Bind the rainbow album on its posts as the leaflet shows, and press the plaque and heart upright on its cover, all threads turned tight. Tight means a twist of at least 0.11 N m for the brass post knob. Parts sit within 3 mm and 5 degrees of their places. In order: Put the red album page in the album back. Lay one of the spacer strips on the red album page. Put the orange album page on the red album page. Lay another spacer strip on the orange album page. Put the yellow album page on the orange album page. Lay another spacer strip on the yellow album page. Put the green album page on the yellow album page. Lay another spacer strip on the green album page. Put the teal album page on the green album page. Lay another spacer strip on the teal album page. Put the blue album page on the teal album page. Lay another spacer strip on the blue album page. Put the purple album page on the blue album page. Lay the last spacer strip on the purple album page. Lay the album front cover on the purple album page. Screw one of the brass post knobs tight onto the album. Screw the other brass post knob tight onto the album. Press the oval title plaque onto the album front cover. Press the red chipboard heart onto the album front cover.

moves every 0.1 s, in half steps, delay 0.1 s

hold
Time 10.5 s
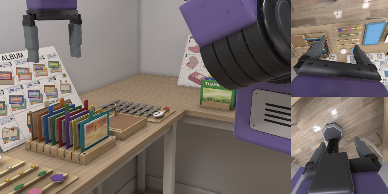C516 R559531488500600500569500573094e641481503 L451532435500600500431500427094e495453367

R500496500 L500496500
R500486500e500486500 L500486500e500486500
R500476500e500476500 L500476500e500476500
R500476500e500476500 L500476500e500474500
R501488498
hold
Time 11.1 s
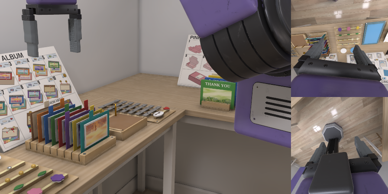C516 R559528488500600500569500573094e641478502 L451529435500600500431500427094e495450367

hold
hold
hold
hold
B500500498
B500500491
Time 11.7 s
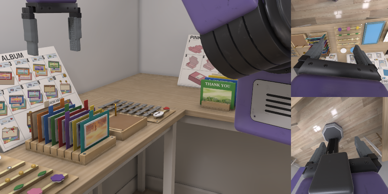C516 R559527488500600500569500573094e641478503 L451529435500600500431500427094e495449367

B500500480
R502500501 B500500468
L503500503 B500500457
R506500502 B500500447
L503498503 B500500439
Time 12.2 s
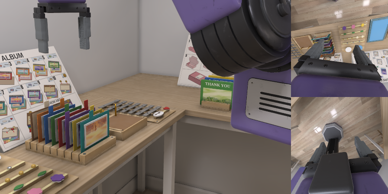C516 R567527489500600500575500567094e651478497 L456529446500600500425500434094e493449375

B500500432
L502498501 B500500426
L502500501 B500500422
B500500420
B500500419
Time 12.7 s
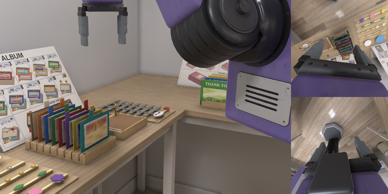C516 R595527491500600500589500546094e678478478 L475529478500600500411500454094e494449399

B500500419
B500500422
B500500427
B500500433
B500500439
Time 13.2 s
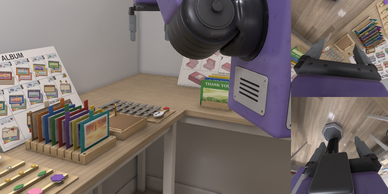C516 R625527485500600500598500518094e700478448 L507529506500600500402500482094e502449425

B500500448
B500500458
L496500499 B500500469
R497500501 B500500479
hold
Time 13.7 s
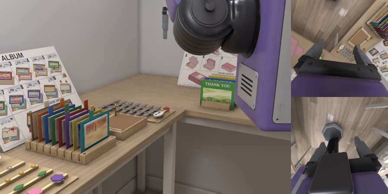C516 R642527476500600500600500501094e709478427 L530529518500600500400500500094e511449440

R496500501 L496500499 B505500498
L496500499 B514500501
B525500501
B535500501
B544500500
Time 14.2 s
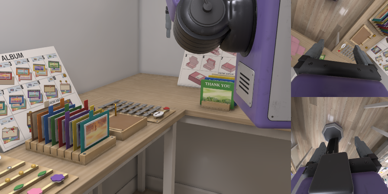C516 R643527480500600501600500499094e710478430 L531528523500600501400500501094e511449446

B552500500
B559500500
B564500500
B568500500
B570500500
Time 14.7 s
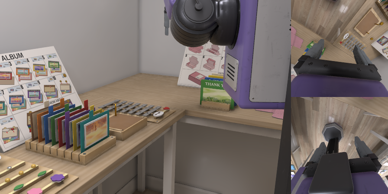C516 R643527509500600500600500499094e710478459 L531528552500600500400500501094e511449474

B569500500
B567500500
B563500500
B558500500
B551500500
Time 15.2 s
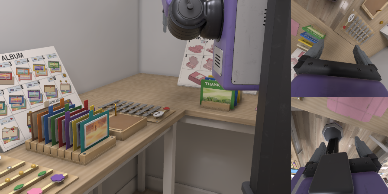C516 R644528545500600500600500499094e711478494 L532529588500600500400500501094e512449510

B543500500
B533500500
B522500500
B511500500
B503500503
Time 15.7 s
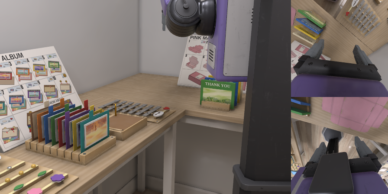C516 R644528566500600500600500499094e711478515 L532529610500600500400500501094e512449531

B500500509
B500500517
B500500526
B500500535
R497500503 L496502501 B500500543
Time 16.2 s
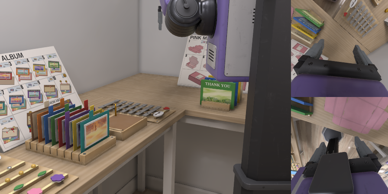C516 R640527568500600500600500503094e709478521 L526528607500600500400500497094e510449528

B500500550
B500500557
B500500563
R497500501 L498500499 B500500569
B500500574
